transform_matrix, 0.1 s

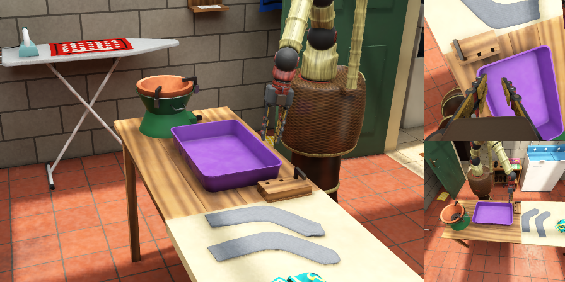R 468 502 180, 17 4 -98, 96 -21 16, 35. Base. Camera 1139 2062 926, -25 -87 -42, -96 28 1
matrix: 0.201 0.965 0.171 0.468 0.977 -0.211 0.042 0.502 0.077 0.159 -0.984 0.180; gripper: 0.035
base: 0.000 0.000 0.000

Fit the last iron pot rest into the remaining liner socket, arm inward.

matrix: 0.092 0.992 0.082 0.432 0.996 -0.092 -0.008 0.543 -0.001 0.083 -0.997 0.164
